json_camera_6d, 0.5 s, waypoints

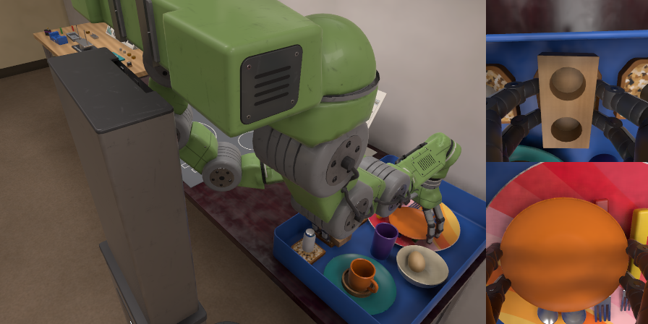R 495 174 1077, 0 80 60, -53 -51 68, 120, tips 19 -71 147, 18 65 147, -18 63 148, -18 -69 146. L 255 192 1062, 0 80 60, 80 -36 48, 47, tips 19 31 146, 18 -31 146, -18 -31 146, -18 32 146. Base. Camera 823, 0 -80 -60
{"right": {"position": [0.495, 0.174, 1.077], "rotation": [-0.846, 0.320, -0.425, -0.533, -0.507, 0.678], "gripper": 0.120, "thumb": [0.019, -0.071, 0.147], "index": [0.018, 0.065, 0.147], "middle": [-0.018, 0.063, 0.148], "ring": [-0.018, -0.069, 0.146]}, "left": {"position": [0.255, 0.192, 1.062], "rotation": [-0.596, -0.482, 0.642, 0.803, -0.359, 0.476], "gripper": 0.047, "thumb": [0.019, 0.031, 0.146], "index": [0.018, -0.031, 0.146], "middle": [-0.018, -0.031, 0.146], "ring": [-0.018, 0.032, 0.146]}, "base": [0.000, 0.000, 0.000]}

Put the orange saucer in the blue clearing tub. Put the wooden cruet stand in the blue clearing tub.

{"right": {"position": [0.496, 0.174, 1.077], "rotation": [-0.846, 0.320, -0.427, -0.533, -0.506, 0.678], "gripper": 0.123, "thumb": [0.019, -0.073, 0.146], "index": [0.018, 0.066, 0.147], "middle": [-0.018, 0.064, 0.148], "ring": [-0.018, -0.070, 0.146]}, "left": {"position": [0.255, 0.192, 1.062], "rotation": [-0.596, -0.482, 0.642, 0.803, -0.358, 0.477], "gripper": 0.050, "thumb": [0.019, 0.034, 0.146], "index": [0.018, -0.034, 0.146], "middle": [-0.018, -0.034, 0.146], "ring": [-0.018, 0.034, 0.146]}, "base": [0.000, -0.001, 0.000]}
